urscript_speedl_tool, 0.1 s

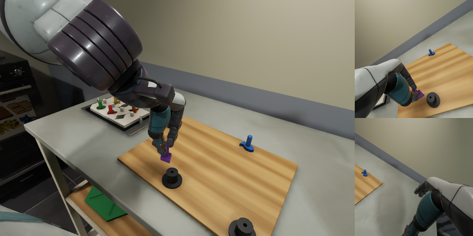R 387 130 98, 0 100 1, 60 -1 80, 119, tips 21 -14 152, 30 130 154, 6 130 155. L -19 268 339, 0 100 1, -51 1 -86, 0, tips 21 -44 153, 24 -72 155, 9 -55 79. Camera 362, 1 51 86, 100 -3 0

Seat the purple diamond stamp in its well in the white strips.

speedl(in_tool([0.001, 0.001, 0.000, 0.00, 0.00, 0.00]), a=5) # right
rq_move(0) # right
set_thumb([0.000, 0.000, 0.000]) # right
set_index([0.000, 0.000, 0.000]) # right
set_middle([0.000, 0.000, 0.000]) # right
speedl(in_tool([-0.184, -0.056, -0.003, 0.03, 0.01, 0.72]), a=5) # left
rq_move(255) # left
set_thumb([0.000, 0.000, 0.000]) # left
set_index([0.000, 0.000, 0.000]) # left
set_middle([0.000, 0.000, 0.000]) # left
